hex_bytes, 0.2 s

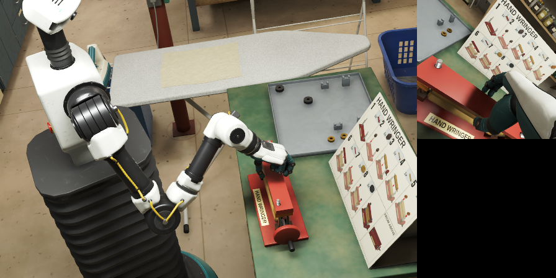R 36 1135 1096, 1 100 -3, 99 0 13, 52, tips 16 12 125, 25 79 126, 6 79 126, -10 43 57, -22 42 51. Base. Camera 1291, -9 66 74, 99 14 0

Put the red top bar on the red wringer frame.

7FE7FC8048008008005757F081080B7F37FD80B7FF7F280A8007FD81E7FF7FE81C800800800
